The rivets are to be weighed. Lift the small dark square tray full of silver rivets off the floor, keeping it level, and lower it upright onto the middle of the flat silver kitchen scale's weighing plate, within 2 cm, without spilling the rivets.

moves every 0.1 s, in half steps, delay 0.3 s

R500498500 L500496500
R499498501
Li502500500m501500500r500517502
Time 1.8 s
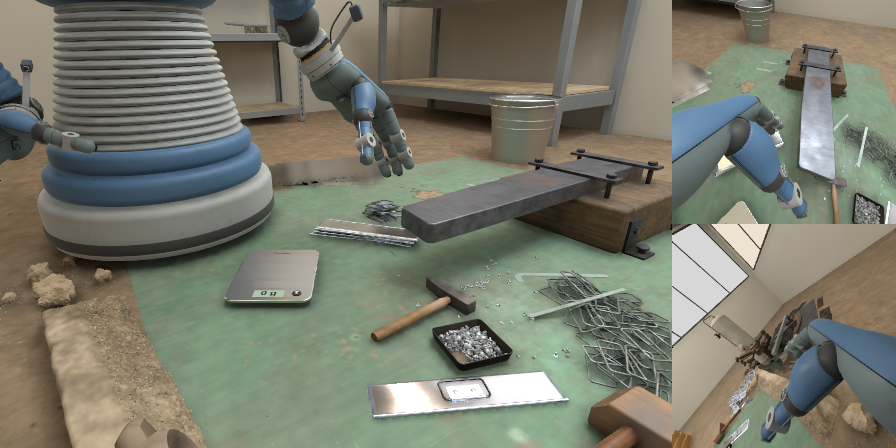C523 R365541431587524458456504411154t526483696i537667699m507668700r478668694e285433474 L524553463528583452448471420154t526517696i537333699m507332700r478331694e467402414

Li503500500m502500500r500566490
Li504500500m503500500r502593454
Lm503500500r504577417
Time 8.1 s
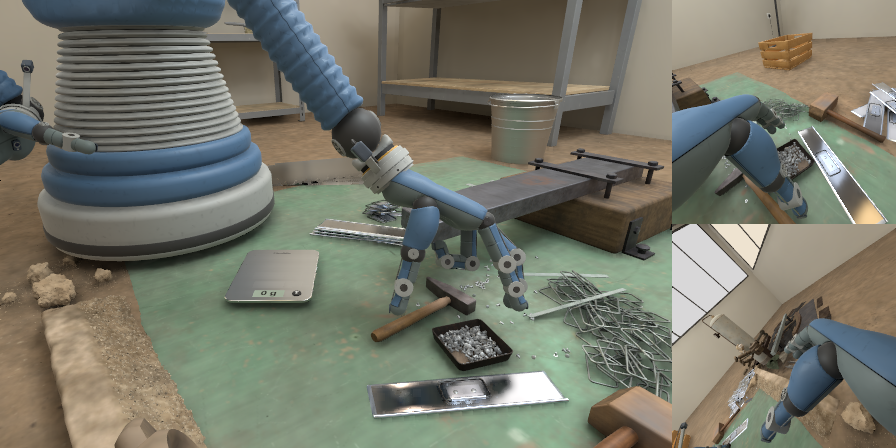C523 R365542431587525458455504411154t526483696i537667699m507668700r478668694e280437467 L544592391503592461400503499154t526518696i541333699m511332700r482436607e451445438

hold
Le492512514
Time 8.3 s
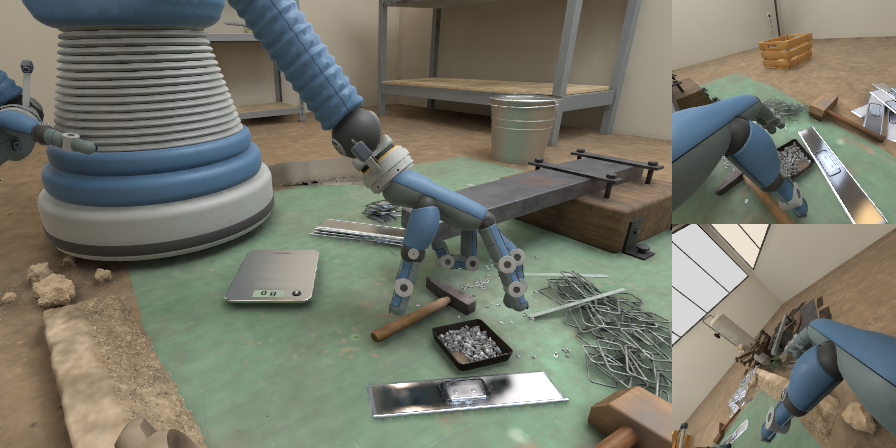C523 R365542431587525458456504411154t526483696i537667699m507668700r478668694e280437467 L544592391503592461400503499154t526518696i541333699m511332700r482436607e451445438

Le484520523
Le476526532
Le476528535
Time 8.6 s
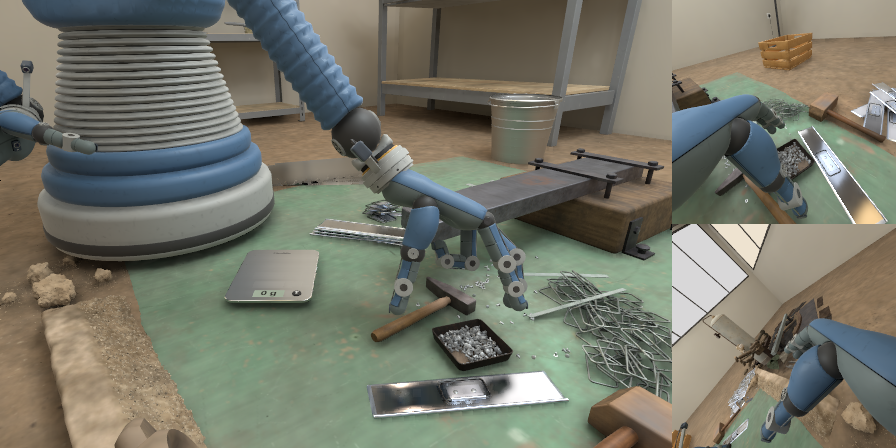C523 R365542431587525458456504411154t526483696i537667699m507668700r478668694e280437467 L544592391503592461400503499154t526518696i541333699m511332700r482436607e450445438

Le476528535
Le479528535
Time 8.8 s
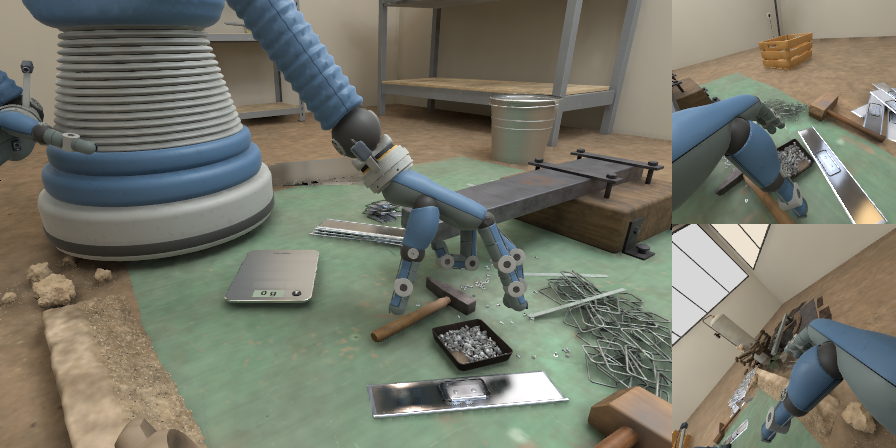C523 R365542431587525458456504411154t526483696i537667699m507668700r478668694e280437467 L544592391503592461400503499154t526518696i541333699m511332700r482436607e449447440

Le482526535
Le483524533
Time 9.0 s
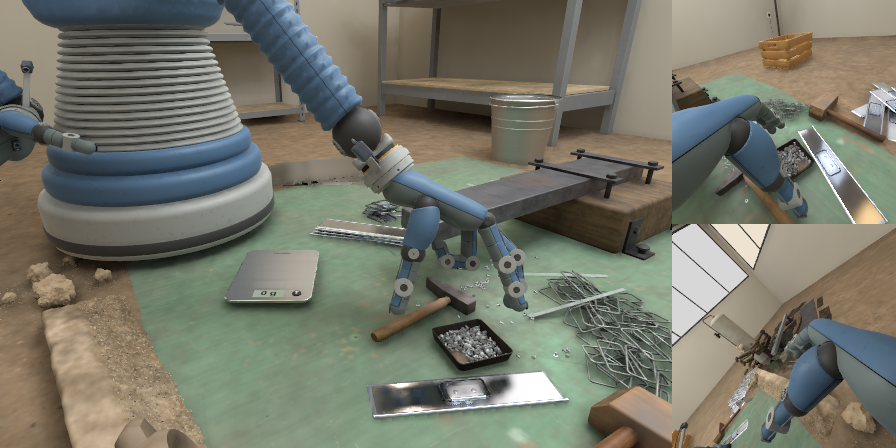C523 R365542431587525458456504411154t526483696i537667699m507668700r478668694e280437467 L544592391503592461400503499154t526518696i541333699m511332700r482436607e448448441

L501494499e488522530
L501506496507502498500e505520527
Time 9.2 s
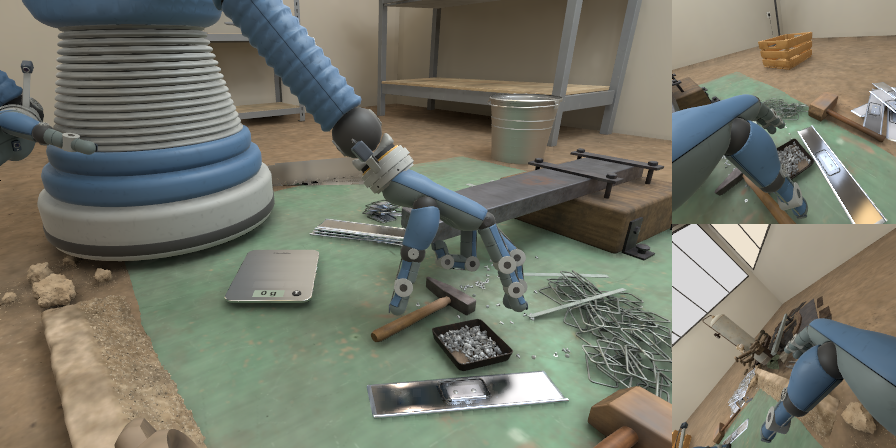C523 R365542431587525458456504411154t526483696i537667699m507668700r478668694e280437467 L544592391503592461400503499154t526518696i541333699m511332700r482436607e446449443

L501520487514504499500
L502538480524506498500
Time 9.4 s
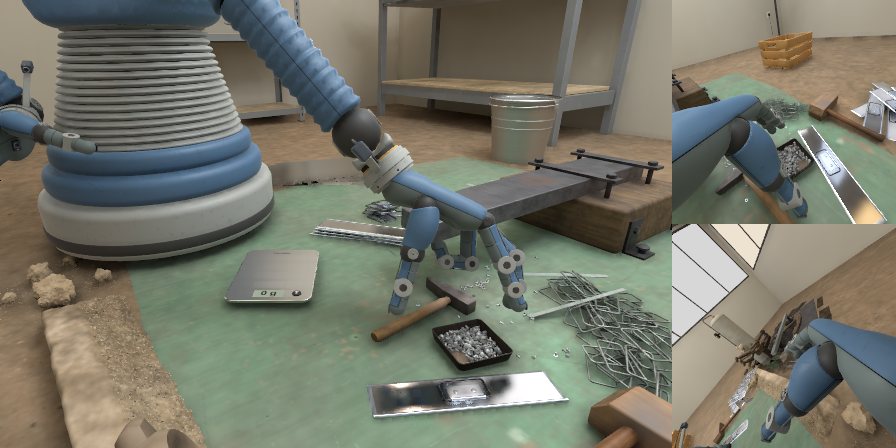C523 R365542431587525458456504411154t526483696i537667699m507668700r478668694e280437467 L544592391503592461400503499154t526518696i541333699m511332700r482436607e445451445

L503550479531506499500
L503548479525506499500
